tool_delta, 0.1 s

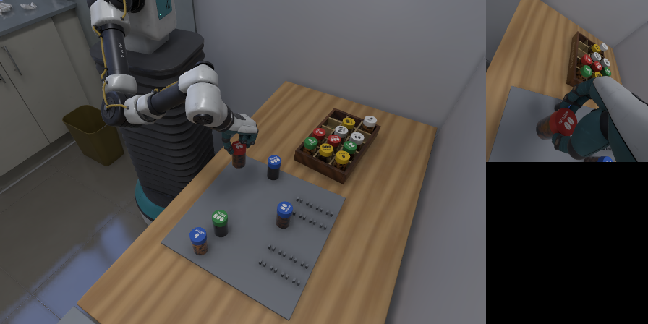R -15 593 625, 0 100 0, 78 0 63, 35, tips 15 22 124, 24 72 125, 6 72 125, -10 40 58, -21 40 52. Base. Camera 757, 0 72 69, 100 0 0

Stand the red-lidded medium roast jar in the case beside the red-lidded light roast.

R493572497499500508485t501511497i500495499m500494499r499501499l500501499 B500500500
